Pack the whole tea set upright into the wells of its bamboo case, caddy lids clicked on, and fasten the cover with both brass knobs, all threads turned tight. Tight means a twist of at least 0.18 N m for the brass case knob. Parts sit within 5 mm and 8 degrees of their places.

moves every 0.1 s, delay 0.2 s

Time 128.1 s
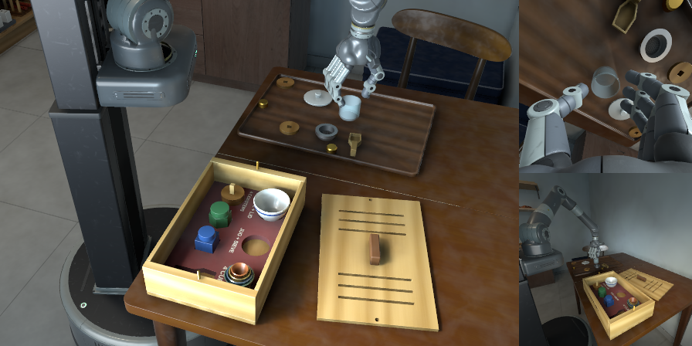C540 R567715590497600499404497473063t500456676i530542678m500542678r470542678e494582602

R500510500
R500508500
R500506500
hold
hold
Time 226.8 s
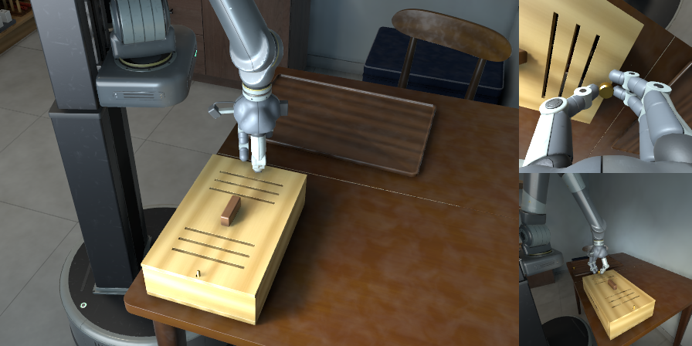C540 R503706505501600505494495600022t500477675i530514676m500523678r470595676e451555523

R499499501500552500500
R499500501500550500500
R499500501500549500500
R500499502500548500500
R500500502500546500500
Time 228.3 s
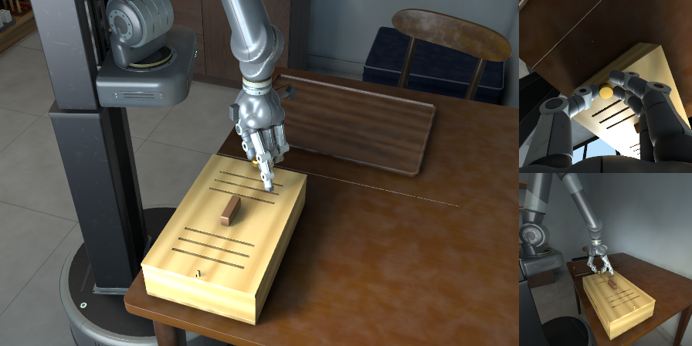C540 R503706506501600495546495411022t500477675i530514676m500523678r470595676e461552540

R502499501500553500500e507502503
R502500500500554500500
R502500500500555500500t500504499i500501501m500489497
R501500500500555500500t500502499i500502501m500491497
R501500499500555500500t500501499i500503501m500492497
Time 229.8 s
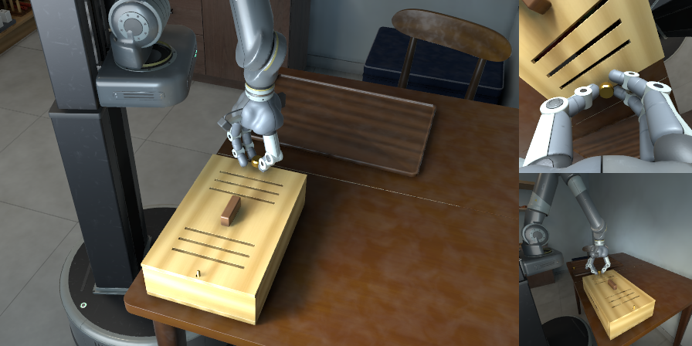C540 R503706505499600505450496586022t500478675i530514675m500523678r470598675e473555548

R500500500500520500500t500502500i500503501m500493498r500501500e524513528
R500500500500519500500t500501500i500503501m500494498r500505498e526516530
R500500500500514500500i500503501m500495499r500509495e519512521
Rt500501500r500511494
Rm500496499r500512493
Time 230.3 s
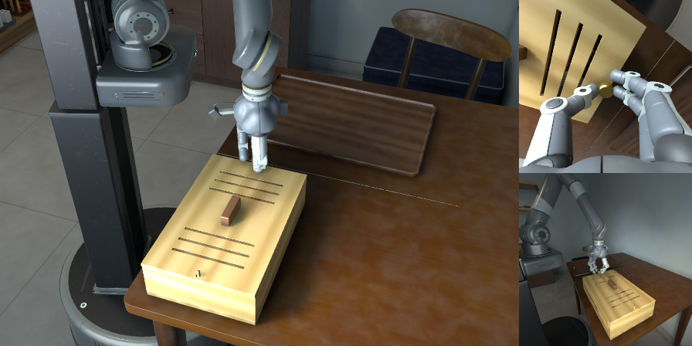C540 R503706505501600505493495600023t500476676i530517677m500523679r470597675e485561563

Ri500502501r500511494
Rt500501500m500496499r500508495
Rt500501500i500501500m500498500r500499500
Rt500499500i500499499m500501500r500494503
Rt500498500i500501499m500502500r500494504
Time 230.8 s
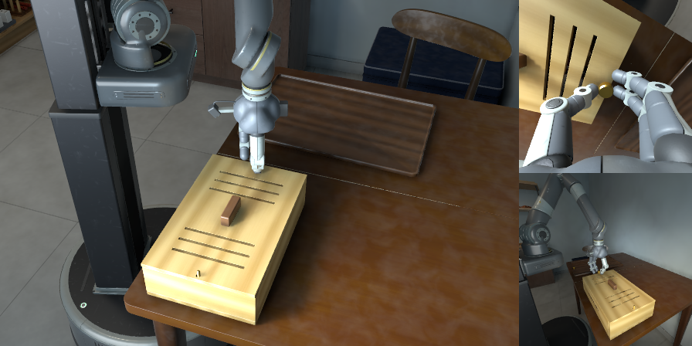C540 R503706505501600505498495600024t500476676i530520678m500523679r470614666e487562565

Rt500497500i500503500m500503500
Rt500495500i500505500m500504500
Rt500493500i500508501m500506500r500505496
Ri500507500m500504499r500511492
Rt500497499m500502499r500514490
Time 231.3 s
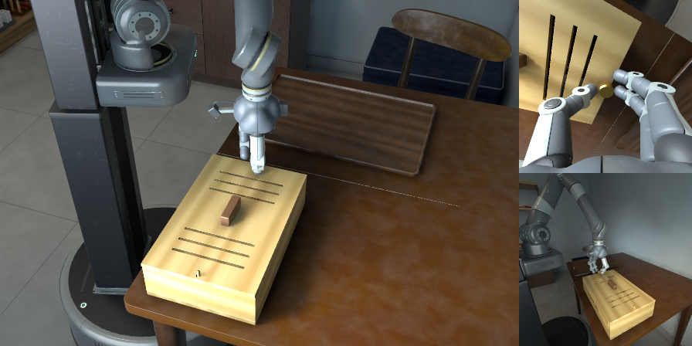C540 R503706505501600505498495600032t500472676i530523677m500527679r470607670e487562565

Ri500503500
Rr500507494
R500499501499484500500
R501497501497461501500
R501496501497449501500r500502499
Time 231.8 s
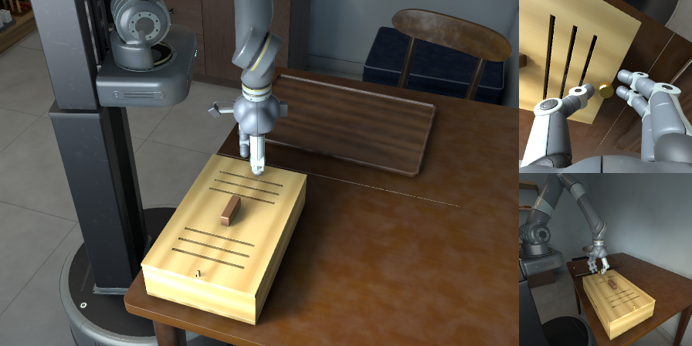C540 R503706505501600505495495600039t500468676i530529678m500530678r470622659e487562565

R501496501498446500500
R500497500500446500500
R500499500500447500500
R500500500500447500500
R500500500500446500500
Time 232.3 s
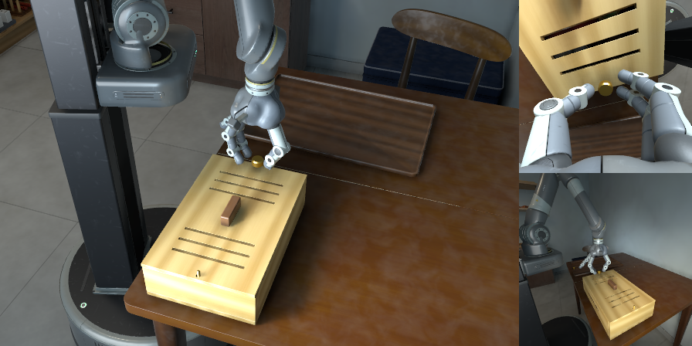C540 R503704505498600501414498551039t500468676i530529678m500530678r470625657e478557559

R500500500500446500500
R500500500500447500500
R500499500500447500500
R500499500500446500500
R500500500500446500500
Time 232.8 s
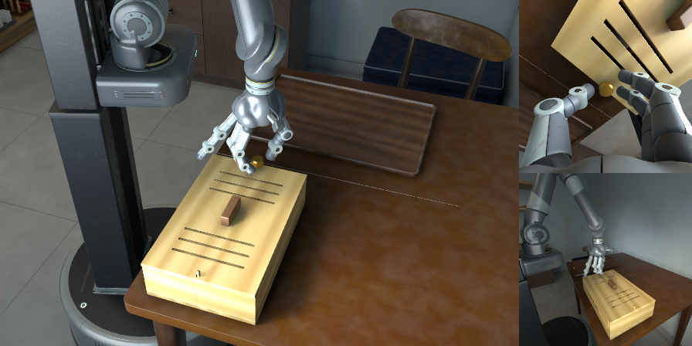C540 R503704505499600499412498453039t500468676i530529678m500530678r470625657e471554552

R500500500500447500500
R499500501501448500500
R499500501501448500500
R500500500500448500500
R500500500500449500500
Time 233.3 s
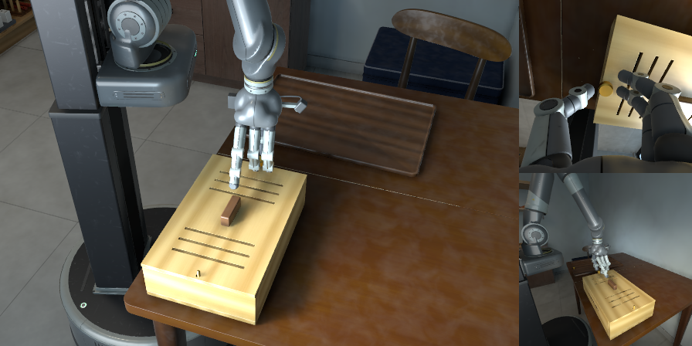C540 R503704506500600498495498400039t500468676i530529678m500530678r470625657e466553547

R499500500500449500500
R499500500500449500500
R500500499500450500500
R500500499500451500500
R500500500500451500500
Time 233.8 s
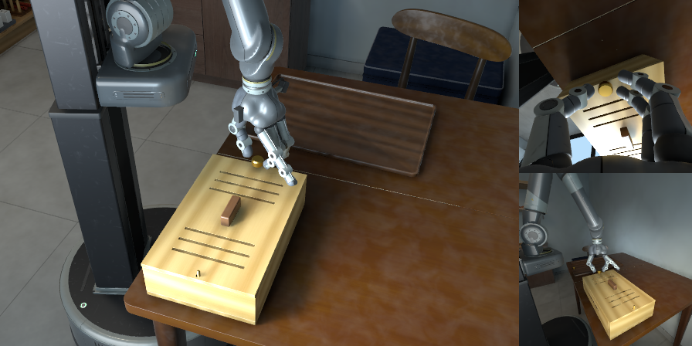C540 R503704506502600499580498441039t500468676i530529678m500530678r470625657e462552543

R500499500500451500500
R500499500500451500500
R500500500500450500500
R500500499500449500500
R500500499500449500500
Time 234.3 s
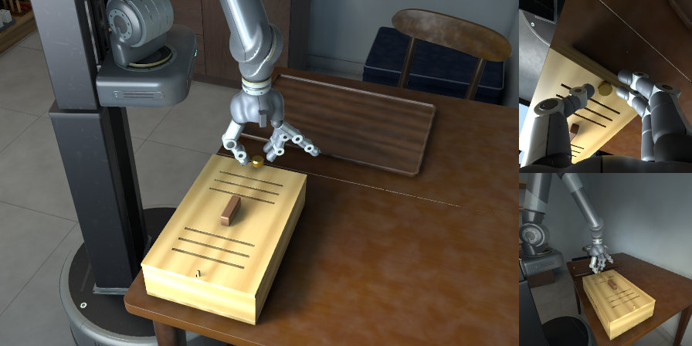C540 R503704506502600500595498531039t500468676i530529678m500530678r470625657e460552539

R500500500500449500500
R501502500500448500500
R501503500500447500500
R500504500500446500500
R500504500500448500500
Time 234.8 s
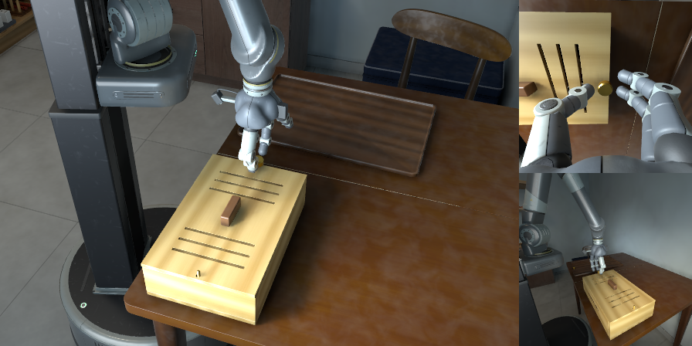C540 R503705505501600502526498597039t500468676i530529678m500530678r470625657e458552535

R500502500500465500500
R500501500500487500500
R500500500500498500500
hold
Rt500502501i500498501m500497500
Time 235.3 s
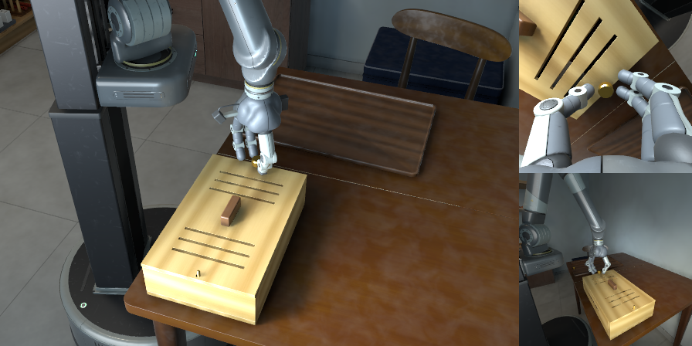C540 R503706505499600502464498593039t500468676i530529678m500530678r470625657e458553531

Rt500504501i500496501m500495500
Rt500504500i500495500m500495500
Rt500506500i500494500m500495500
Rt500502499i500498499m500499499
Rt500505499i500496499m500497499r500498502
Rt500501500i500499500m500499500r500500499
